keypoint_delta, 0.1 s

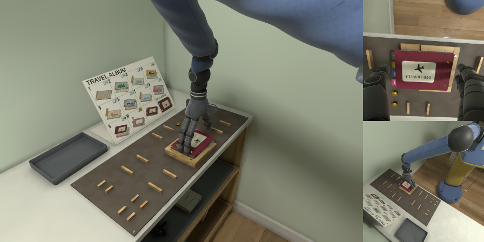R 60 563 781, -1 100 -1, -60 -1 -80, 152, tips 0 -92 176, 15 91 178, -15 91 178. Base. Camera 633, 0 53 85, 100 0 0

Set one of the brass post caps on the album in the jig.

R500495500496501497503501504t500508500i500492500m500491500 B500500500
